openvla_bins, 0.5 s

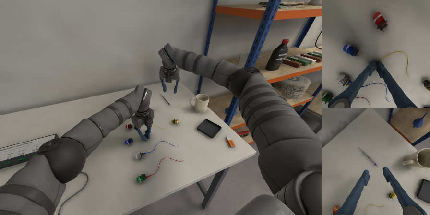R 52 -107 853, 7 50 86, 98 12 -15, 44. L -80 151 738, 1 77 63, 68 -47 56, 4. Camera 589, 0 -78 -62

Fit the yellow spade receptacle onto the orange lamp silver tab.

128 128 128 128 128 128 91 128 95 101 128 128 128 0
